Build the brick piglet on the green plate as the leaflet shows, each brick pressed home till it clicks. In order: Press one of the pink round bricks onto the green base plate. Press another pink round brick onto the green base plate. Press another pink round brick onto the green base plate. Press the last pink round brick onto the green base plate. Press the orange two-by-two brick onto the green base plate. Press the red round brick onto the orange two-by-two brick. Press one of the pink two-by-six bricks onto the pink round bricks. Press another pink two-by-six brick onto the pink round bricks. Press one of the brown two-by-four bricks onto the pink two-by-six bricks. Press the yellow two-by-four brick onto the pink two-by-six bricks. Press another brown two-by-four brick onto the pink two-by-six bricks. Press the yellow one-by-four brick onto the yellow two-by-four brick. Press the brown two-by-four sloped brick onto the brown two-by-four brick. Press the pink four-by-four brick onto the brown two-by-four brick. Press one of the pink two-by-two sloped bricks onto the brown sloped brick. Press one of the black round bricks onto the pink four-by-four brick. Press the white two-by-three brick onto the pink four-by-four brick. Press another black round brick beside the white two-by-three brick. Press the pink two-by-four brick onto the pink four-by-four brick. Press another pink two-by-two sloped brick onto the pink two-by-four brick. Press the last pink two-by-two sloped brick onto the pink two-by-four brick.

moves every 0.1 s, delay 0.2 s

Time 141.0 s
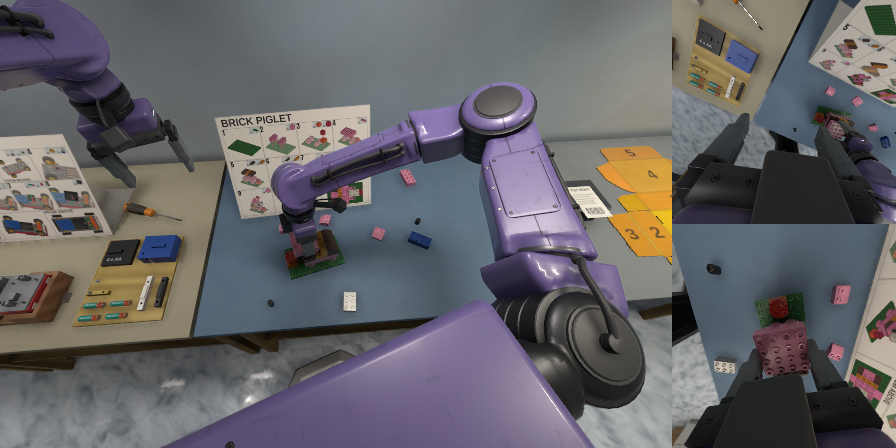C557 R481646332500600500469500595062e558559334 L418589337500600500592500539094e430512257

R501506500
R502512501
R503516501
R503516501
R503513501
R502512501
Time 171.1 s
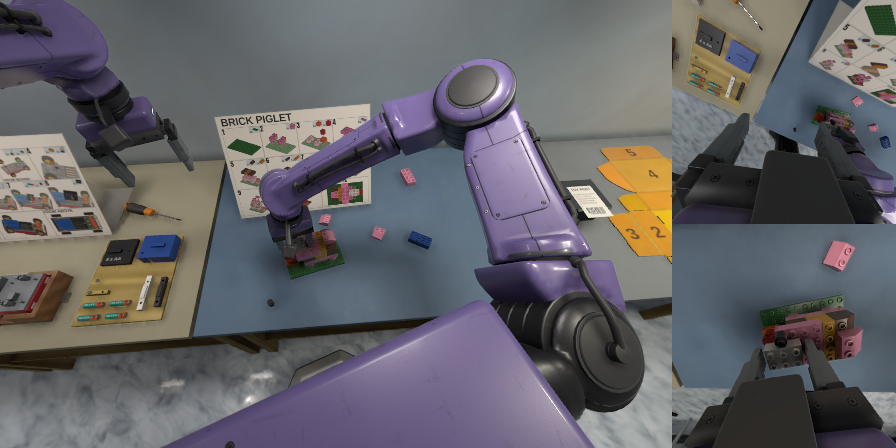C557 R475649330500600500595500531057e547551331 L418589337500600500592500539094e430511257

R493474486e499485496
R486473471e491484494
R478486453
R472505441
R470527437e449508490
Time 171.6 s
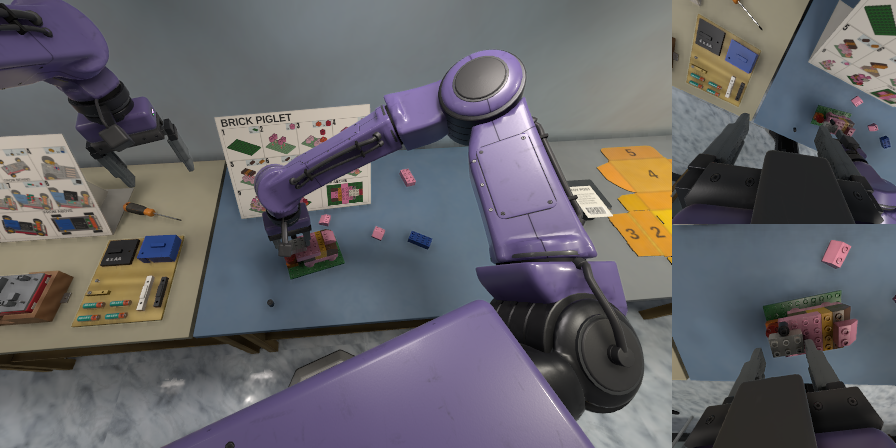C557 R472642325500600500595500531057e545546330 L418589337500600500592500539094e430512257

R470543439e444519489
R475550447e448527489
R479549456e455528489
R485540468
R490530479
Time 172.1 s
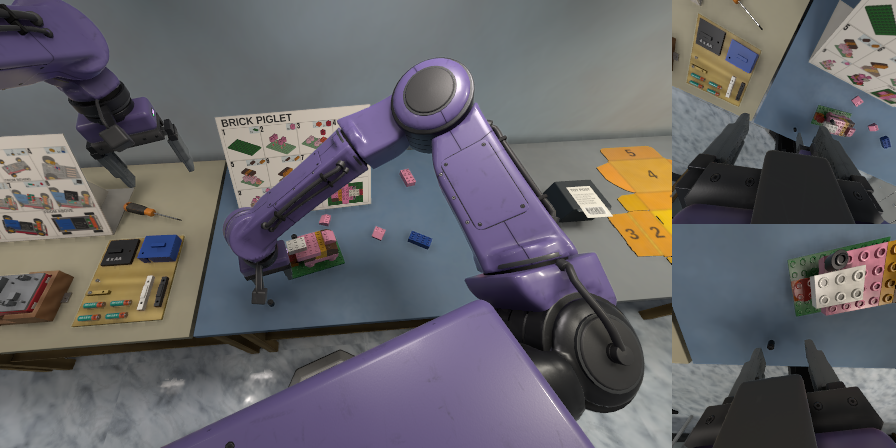C557 R462655302501600500595499531057e526551326 L418589337500600500592500539094e430511257

R495519488
hold
hold
R500501500500499500500
hold
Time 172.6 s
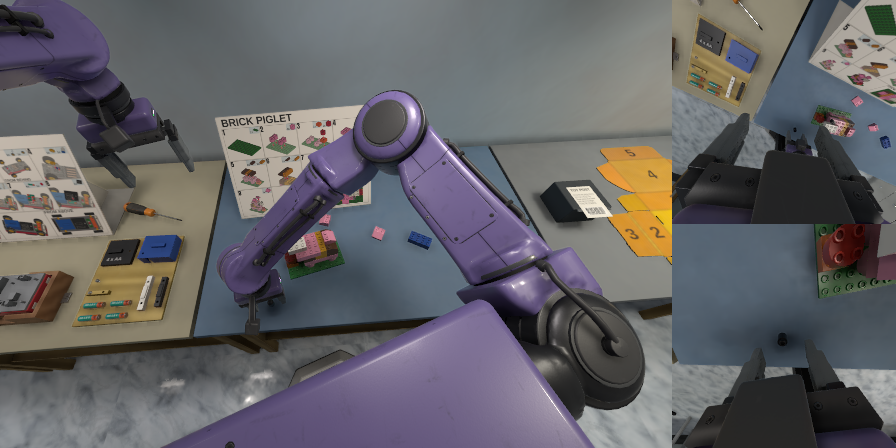C557 R459663297500600500595500531057e520556324 L418589337500600500592500539094e430512257

hold
hold
R500509500500500500477
R499517500
R499521499e494516499
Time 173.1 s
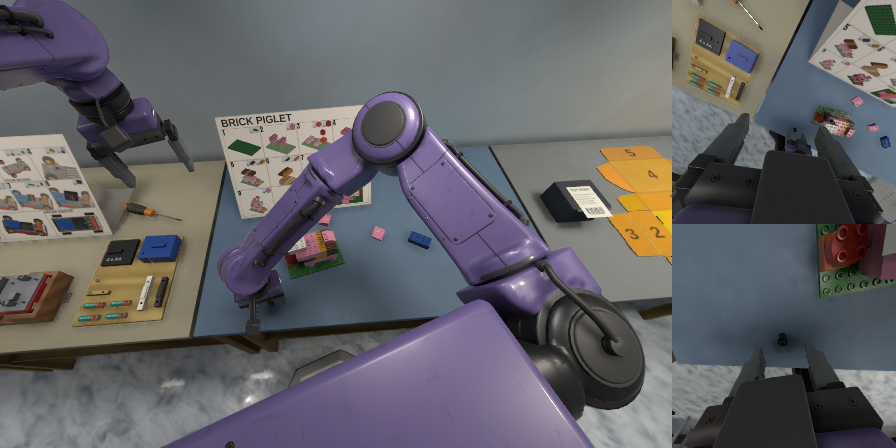C557 R459663297500600500595500532056e520557324 L418589337500600500592500539094e430512257

R499519499
R500512499
hold
hold
hold
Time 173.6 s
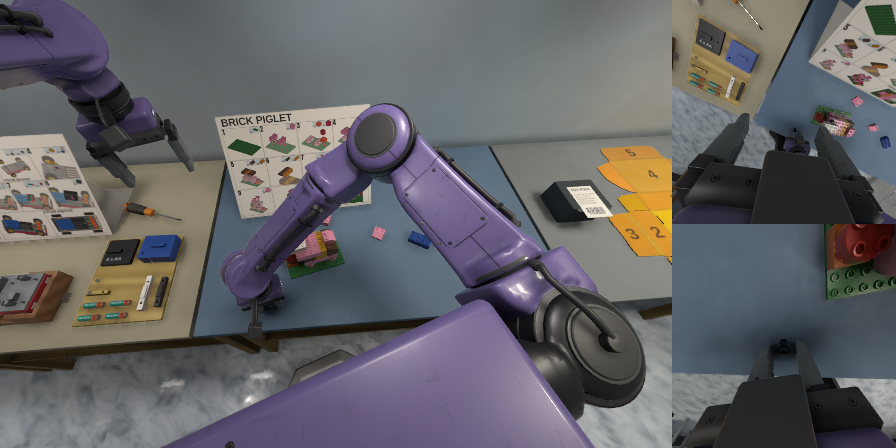C557 R459669297500600500595500531034e518561323 L418589337500600500592500539094e430511257

hold
hold
R500500500500500500466
hold
hold
hold
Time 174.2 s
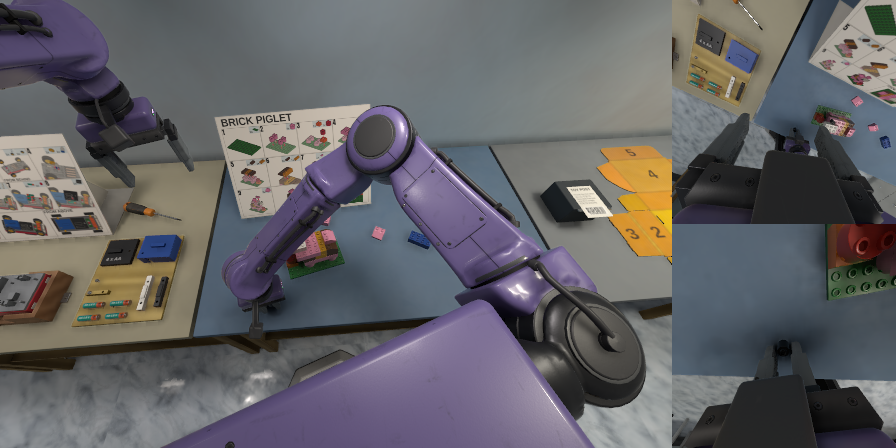C557 R459669297500600500595500531014e518561323 L418589337500600500592500539094e430511257

R500499500
R500491500
R500481501
R503465504e514477504
R507452509e523469506
R514440518e535462508
R522434528e546459509
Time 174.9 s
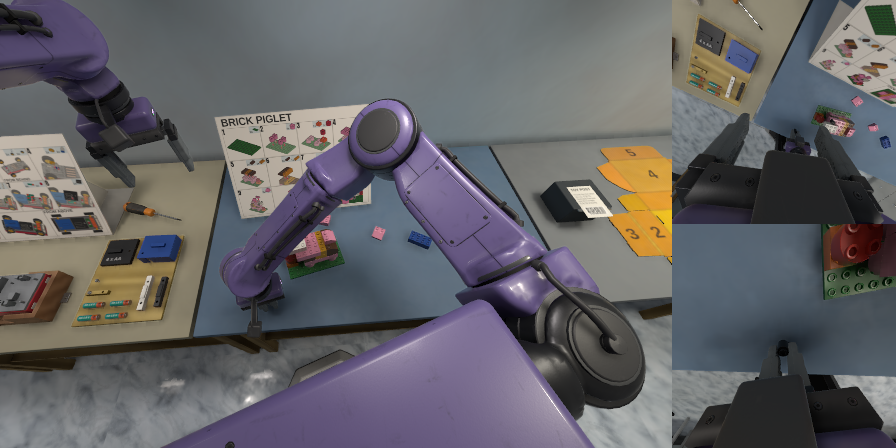C557 R459663297500600500595500532014e521556324 L418589337500600500592500539094e430511257

R530437538500500500500e557463510
R536446545e561471509
R538467547e557484509
R536486545e549496508
R529501537e535504507
